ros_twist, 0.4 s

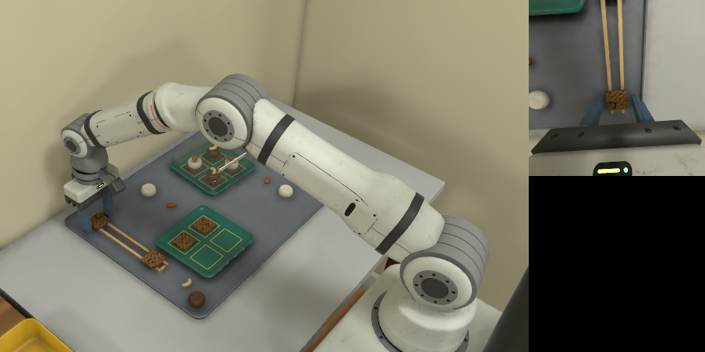R 748 140 825, -1 0 -100, -7 100 0, 51. Base. Camera -72 684 1774, 44 -62 -65, -78 -63 7

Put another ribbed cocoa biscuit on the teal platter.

twist: {linear: {x: 0.000, y: 0.000, z: 0.000}, angular: {x: 0.00, y: 0.00, z: 0.00}}
gripper: {position: 0.036}
cmd_vel: {linear: {x: 0.000, y: 0.000}, angular: {z: 0.000}}
